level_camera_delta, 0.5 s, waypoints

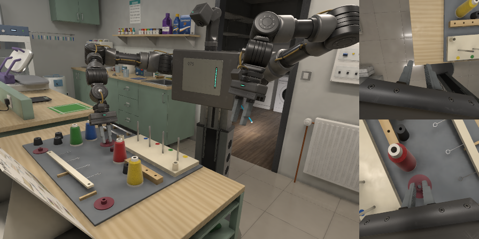R -299 397 916, 23 91 -35, -83 0 -55, 17. L 197 210 687, -18 98 -10, -50 0 87, 30. Base. Camera 476, 1 30 95, 100 -4 0

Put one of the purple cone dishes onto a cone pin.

R594417605500434499484 L500500500500500500500 B500500500
